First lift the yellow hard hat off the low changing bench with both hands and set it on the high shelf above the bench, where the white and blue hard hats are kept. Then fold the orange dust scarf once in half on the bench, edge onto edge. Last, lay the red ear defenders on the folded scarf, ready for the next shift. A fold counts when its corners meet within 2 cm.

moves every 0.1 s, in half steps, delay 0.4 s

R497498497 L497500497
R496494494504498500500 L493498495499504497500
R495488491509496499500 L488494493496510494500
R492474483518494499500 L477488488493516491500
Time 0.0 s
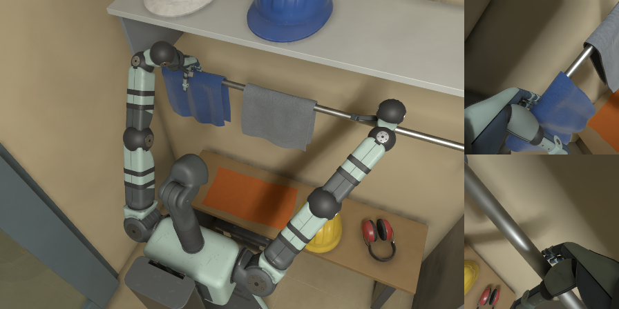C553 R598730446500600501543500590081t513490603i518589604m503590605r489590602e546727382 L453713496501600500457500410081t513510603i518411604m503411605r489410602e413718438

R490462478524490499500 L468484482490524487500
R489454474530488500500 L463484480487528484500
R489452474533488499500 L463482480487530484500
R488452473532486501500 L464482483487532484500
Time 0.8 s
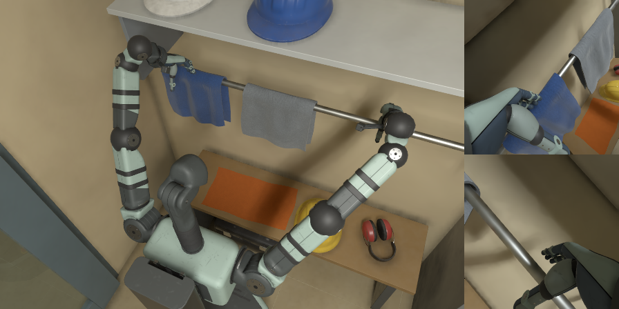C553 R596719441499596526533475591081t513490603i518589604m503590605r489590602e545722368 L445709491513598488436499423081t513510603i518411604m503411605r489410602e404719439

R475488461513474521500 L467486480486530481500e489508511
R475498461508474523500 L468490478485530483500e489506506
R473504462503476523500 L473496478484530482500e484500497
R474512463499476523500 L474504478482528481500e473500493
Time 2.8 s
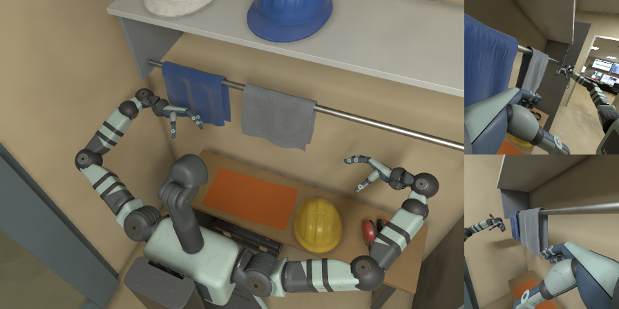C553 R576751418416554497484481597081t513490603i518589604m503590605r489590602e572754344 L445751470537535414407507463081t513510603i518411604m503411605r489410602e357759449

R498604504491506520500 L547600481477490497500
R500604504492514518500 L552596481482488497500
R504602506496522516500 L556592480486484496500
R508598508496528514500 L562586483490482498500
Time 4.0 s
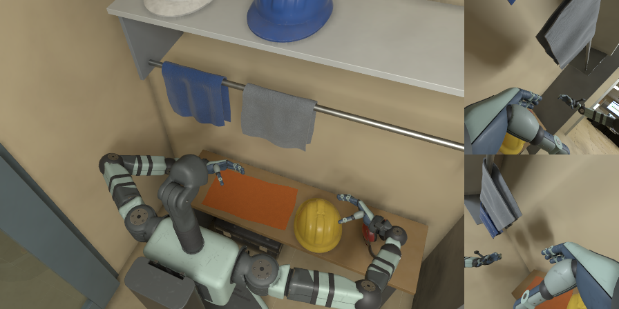C553 R577812422403518517515491598081t513490603i518589604m503590605r489590602e575783337 L481809460563499422422497437081t513510603i518411604m503410605r489410602e367783461

R506578507499536508500 L571578482499476502500
R506578507501536509500 L571578482499476502500
R507576509501534509500 L571578482501478503500
R507578509498534510500 L572578483502478501500
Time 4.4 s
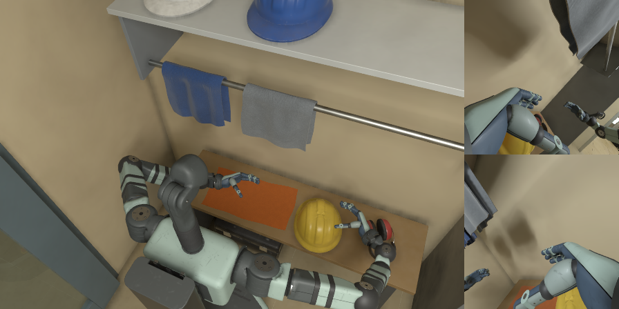C553 R580829425409512540539495592081t513490603i518589604m503590605r489590602e575790338 L496826457575499434434497425081t513510603i518411604m503410605r489410602e380795466

R505576509498534510500 L572578483500476500500
R503574508499534508500 L569576481499476502500
R505568509500532506500 L564570482499478502500
R503554508500526506500 L554558486500482500500e560560445
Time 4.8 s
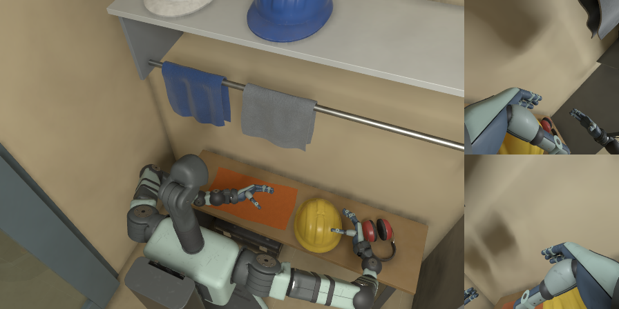C553 R582845427421507561562498579081t513490603i518589604m503590605r489590602e574798341 L512843454585500447447496415081t513510603i518411604m503410605r489410602e397810466

R502540505500518506500 L539544490500486500500
R499522502498510504500 L522524494
L508508497
hold
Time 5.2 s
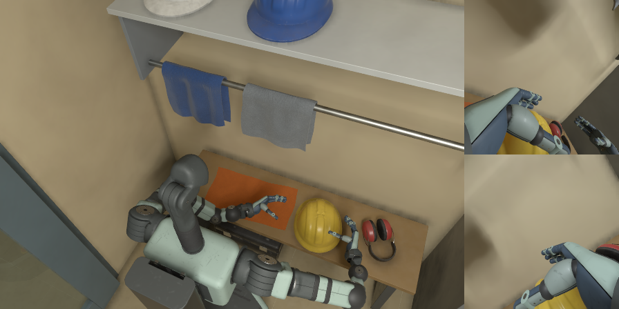C553 R584860430438503578578503562081t513490603i518589604m503590605r489590602e571809346 L527858450592501461461495408081t513510603i518411604m503410605r489410602e414825457

hold
hold
hold
hold
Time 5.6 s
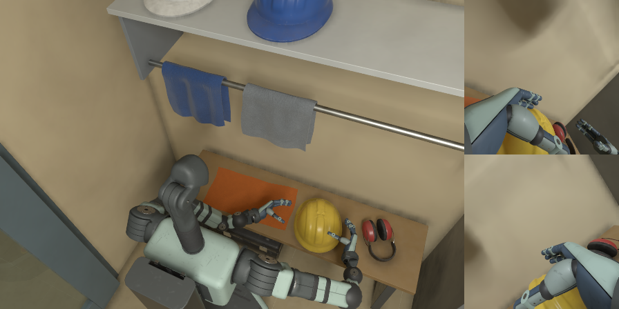C553 R585864430443502582582505557081t513490603i518589604m503590605r489590602e569813347 L532863450594501465465495406081t513510603i518411604m503410605r489410602e421832451

R497496501 L496498500
L496496500500498500500
hold
L499498497500500500500
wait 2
Lt515493502i501494498m500497500
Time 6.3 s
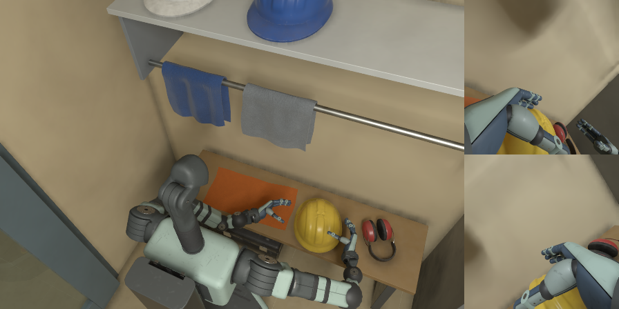C553 R585864430442502582582505557081t513490603i518589604m503590605r489590602e569813347 L531863450594501466466495406081t513510603i518411604m503410605r489410602e420832451

Lt540468497i502483491m500486497r499494498
Lt550442483i503476485m500477493r498483492
Lt532425466i504474480m500471487r497478488
Lt500431462m500478487r497477484
Lt485456474i502492491r498488491
Lt484479488m500492492r499492493
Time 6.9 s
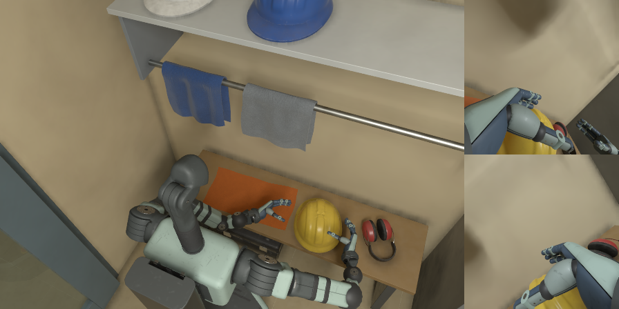C553 R585864430443502582582505557081t513490603i518589604m503590605r489590602e569813347 L531863450594501466466495406081t529502605i519406602m503406605r489409602e420832451

Lt490493497i500499498r499495495
Lt493496499
Rt515507502i501506498m500503500
Rt540532497i502517491m500513497r499506498
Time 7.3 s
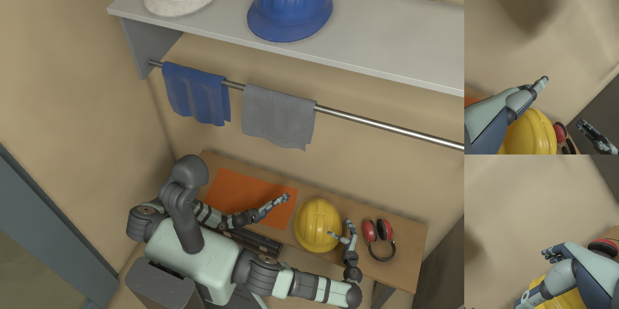C553 R585864430443502582582505557081t513490603i518589604m503590605r489590602e569813347 L531863450594501466466495406030t558421567i522381583m503377591r486383587e420832451

Rt550558483i503524485m500527490r498518492 Lt499499499
Rt532575466i504526480m500527488r497522488
Rt500569462m500525484r497523484 Lt501500499
Rt485544474i502508491m500513490
